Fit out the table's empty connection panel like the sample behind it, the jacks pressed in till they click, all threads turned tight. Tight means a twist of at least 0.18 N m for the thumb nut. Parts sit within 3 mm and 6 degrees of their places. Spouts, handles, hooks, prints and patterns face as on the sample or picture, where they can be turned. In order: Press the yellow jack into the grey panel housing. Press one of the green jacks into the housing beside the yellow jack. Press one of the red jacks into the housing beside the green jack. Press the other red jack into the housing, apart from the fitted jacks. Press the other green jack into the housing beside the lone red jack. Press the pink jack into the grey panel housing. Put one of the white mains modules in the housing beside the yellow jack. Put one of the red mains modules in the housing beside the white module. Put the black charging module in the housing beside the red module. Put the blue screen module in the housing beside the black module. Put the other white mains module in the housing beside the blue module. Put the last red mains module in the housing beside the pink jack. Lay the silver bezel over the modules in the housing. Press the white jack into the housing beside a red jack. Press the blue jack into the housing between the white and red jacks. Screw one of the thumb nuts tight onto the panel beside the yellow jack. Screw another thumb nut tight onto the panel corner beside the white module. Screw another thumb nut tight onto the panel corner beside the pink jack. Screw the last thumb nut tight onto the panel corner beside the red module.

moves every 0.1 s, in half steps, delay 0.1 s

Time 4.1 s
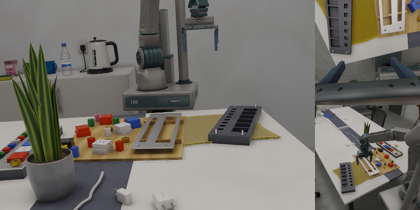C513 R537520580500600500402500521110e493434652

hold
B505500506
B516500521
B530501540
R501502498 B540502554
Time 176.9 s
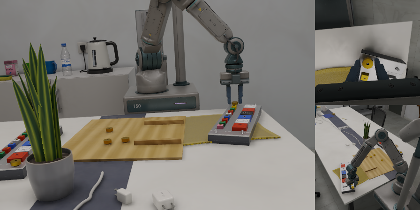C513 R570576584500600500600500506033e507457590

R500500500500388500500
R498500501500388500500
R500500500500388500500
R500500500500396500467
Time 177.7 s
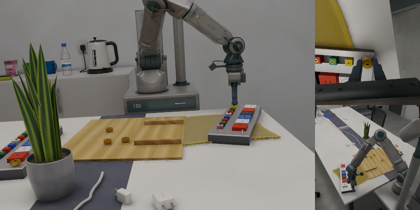C513 R570576584500600500521500598025e499467578

hold
R500500500500544500500
R498502501500588500500
R498502501500610500500
R498502501500612500500
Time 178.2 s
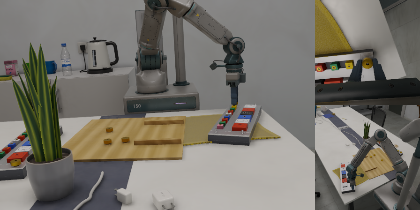C513 R570576584500600500549500587025e500464580

R498502501500612500500
R498502501500612500500
R500502500500614500500
R498502501500614500500
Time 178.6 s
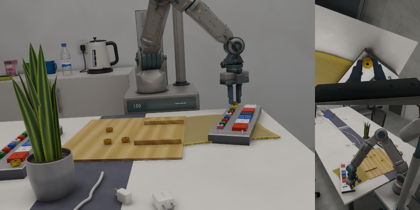C513 R570576584500600500596500527025e505458588

R498502501500612500500
R498502501500612500500
R498502501500612500500
R498502501500612500500
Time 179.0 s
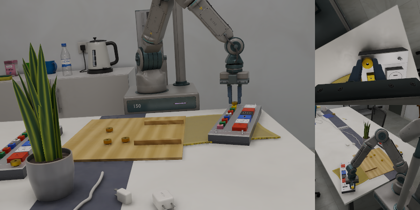C513 R570576584500600500587500450025e511454595

R498502501500612500500
R498502501500612500500
R498502501500612500500
R498502501500612500500
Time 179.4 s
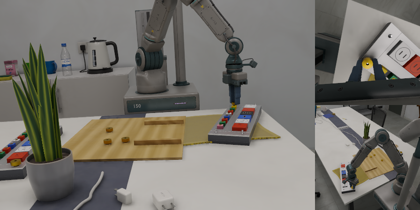C513 R570576584500600500526500403025e515451602

R498502501500612500500
R498502501500612500500
R498502501500612500500
R498502501500612500500
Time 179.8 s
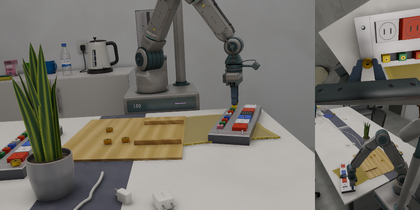C513 R570576584500600500450500414025e520449608

R498502501500612500500
R498502501500612500500
R498502501500612500500
R498502501500612500500
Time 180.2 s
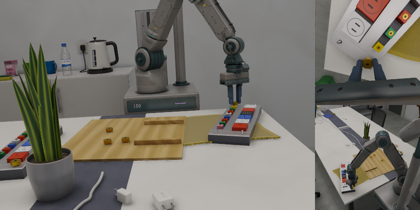C513 R570576584500600500403500475025e524448614

R498502501500612500500
R498502501500612500500
R498502501500612500500
R498502501500612500500
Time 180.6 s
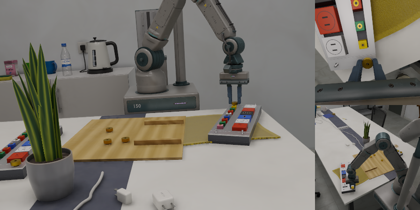C513 R570576584500600500414500551025e528448620

R498502501500612500500
R498502501500612500500
R498502501500612500500
R498502501500612500500
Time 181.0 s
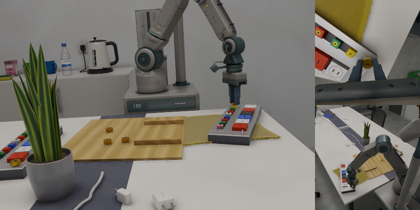C513 R570576584500600500476500597025e533449626

R498502501500612500500
R498502501500604500510
R498502501500568500509
R500500500500528500500
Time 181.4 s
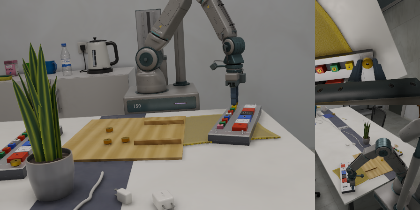C513 R570576584500600500551500586035e537450632

hold
R500500500500492500500
R500500500500456500500
R500500500500416500500
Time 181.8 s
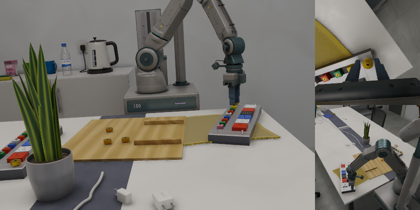C513 R570576584500600500560500580034e538451632

R499498498500392500500
R499498498500386500500
R500500500500388500500
R500500500500388500500
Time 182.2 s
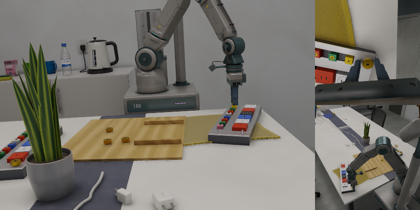C513 R570576584500600500498500600034e534449627

R500500500500388500500
R500500500500388500500
R500500500500388500500
R500500500502388499500
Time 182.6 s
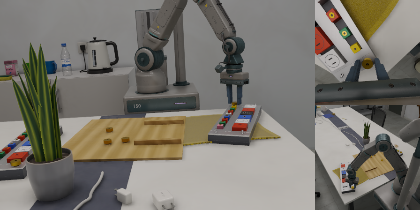C513 R570576584500600499427500569034e530448622

R500500500500388500500
R500500500500388500500
R501500502500388500500
R500500500501388502500
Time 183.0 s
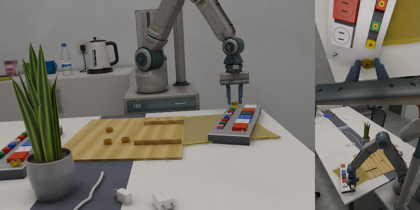C513 R570576584500600500400500496034e525448616

R500500500501388502500
R500500500500388500500
R500500500500388500500
R498500501500388500500e474506466
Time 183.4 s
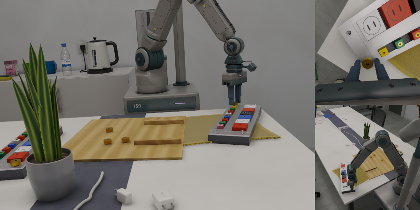C513 R570576584500600500432500426034e521449610

R500500500500388500500
R498500501500390500500
R501500502500388500500
R500500500500388500500
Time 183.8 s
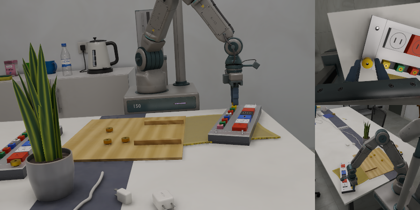C513 R570576584500600500505500400034e516450603

R499500498500388500500
R500500500500388500500
R499500502500388500500
R498500501500388500500
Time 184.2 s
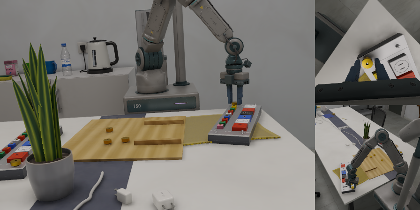C513 R570576584500600500575500433034e512453597

R500500500500388500500
R500500500500388500500
R500500500500388500500
R498500501500388500500
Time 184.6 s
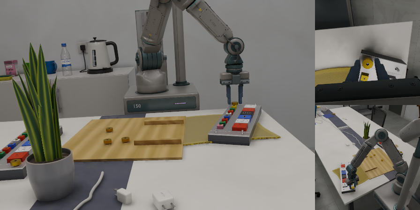C513 R570576584500600500600500506034e507457590

R500500500500388500500
R500500500500388500500
R499500498500388500500
R500500500500396500466
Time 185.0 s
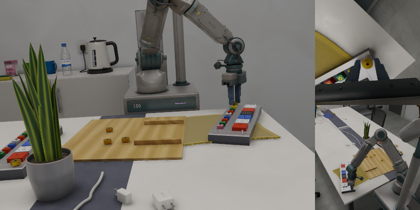C513 R570576584500600500566500575034e502462582

R500500500500432500500
hold
hold
hold
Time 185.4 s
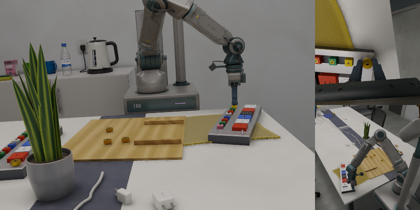C513 R570576584500600500521500598024e499467577

hold
R500500500500540500500
R500500500500582500500
R500502500500602500500
R500502500500604500500
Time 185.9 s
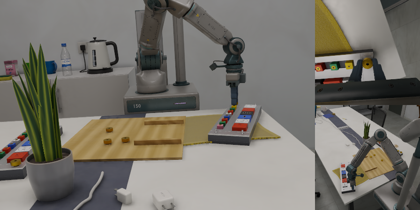C513 R570576584500600500547500588024e500464580

R500502500500604500500
R500502500500604500500
R500502500500604500500
R500502500500604500500
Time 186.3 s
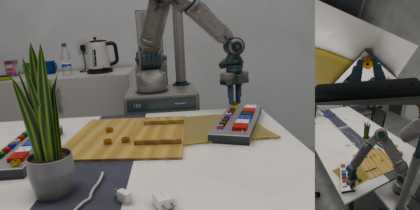C513 R570576584500600500594500535024e505459587

R500502500500604500500
R500502500500604500500
R500502500500604500500
R498502501500604500500
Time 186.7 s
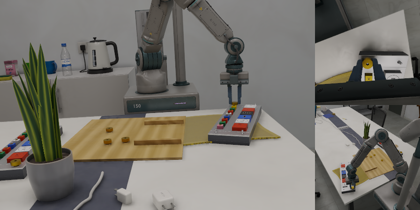C513 R570576584500600500593500463024e510454594

R498500501500604500500
R498500501500604500500
R498500501500602500500
R498500501500596500500
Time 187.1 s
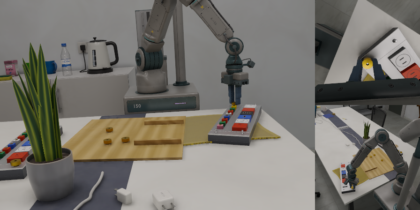C513 R571576584500600500544500410024e514451601

R498500501500564500500
hold
hold
hold
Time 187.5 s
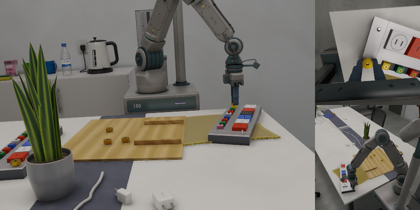C513 R571576584500600500499500400024e517450604

R498502501500540500500
R498502501500582500500
R498502501500604500500
R498502501500606500500
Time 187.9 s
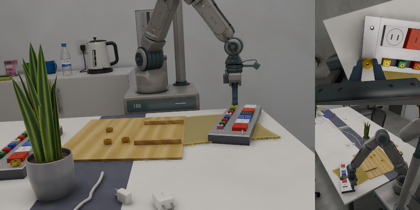C513 R571576584500600500472500404024e519450606

R498502501500606500500
R498502501500606500500
R498502501500606500500
R498502501500604500500
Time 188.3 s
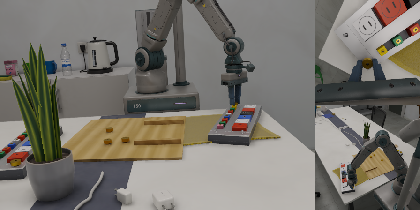C513 R570576584500600500414500449024e523449612

R498502501500604500500
R498500501500598500500
R498500501500566500500
hold
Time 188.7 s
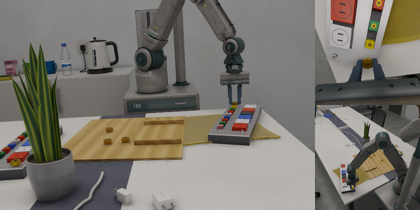C513 R570576584500600500402500519024e527448617

hold
hold
R500500500500540500500
R498500501500582500500
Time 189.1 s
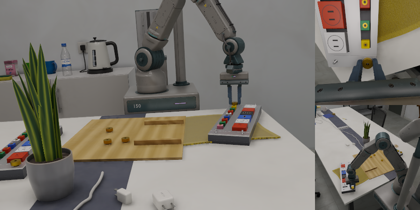C513 R570576584500600500405500531024e527448618

R498500501500604500500
R498500501500604500500
R498500501500606500500
R500500500500606500500
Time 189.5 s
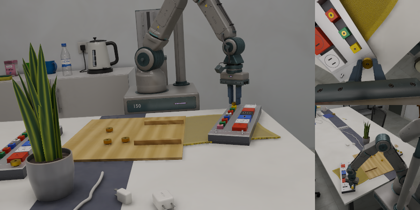C513 R570576584500600500442500581024e531449623

R500500500500606500500
R500500500500606500500
R500500500500606500500
R500500500500598500500
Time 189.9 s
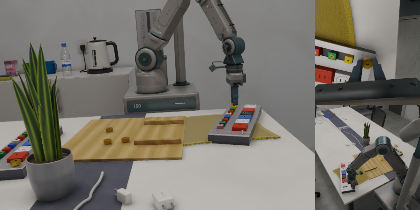C513 R570576584500600500513500599024e535450628

R500500500500564500500
R499500498500526500500
hold
hold
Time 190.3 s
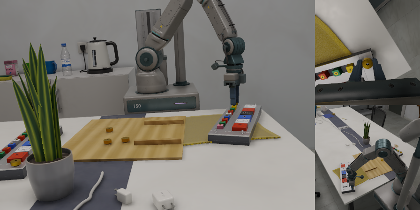C513 R570576584500600500557500582024e538451632

R499500498500500500510
hold
hold
hold
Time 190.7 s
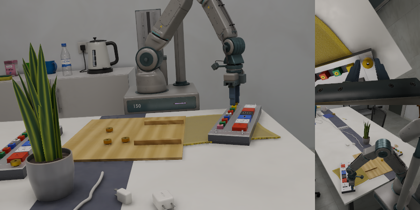C513 R570576584500600500557500582034e538451632

R499500502500472500500
R498500501500426500500
R500500500500390500500
R500498500500380500500
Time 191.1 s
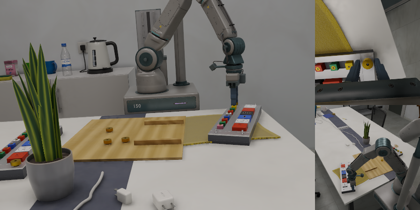C513 R570576584500600500528500596034e537450630

R500498500500382500500
R500500500500382500500
R502500499500382500500
R500500500500384500500
